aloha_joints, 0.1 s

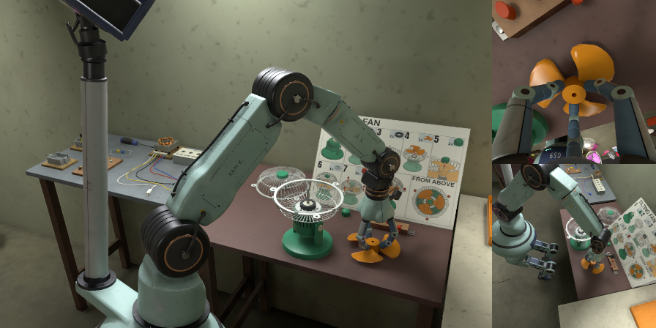R joints 23 30 94 7 45 105, 470 -206 29, 0 0 -100, -67 -75 0, 34, tips 0 -25 146, 22 13 145, -22 12 146. Torso joints 130. Base. Camera -505 -633 797, 66 60 -45, 65 -76 -5
[0.399, 0.527, 1.644, 0.114, 0.779, 1.826, 0.24, 0.000, -0.025, 0.146, 0.022, 0.013, 0.145, -0.022, 0.012, 0.146, 0.130, 0.000, 0.000, 0.000]

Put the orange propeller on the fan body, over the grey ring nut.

[0.399, 0.527, 1.645, 0.114, 0.778, 1.827, 0.11, 0.000, -0.016, 0.142, 0.009, 0.005, 0.139, -0.008, 0.004, 0.140, 0.130, 0.000, 0.000, 0.000]
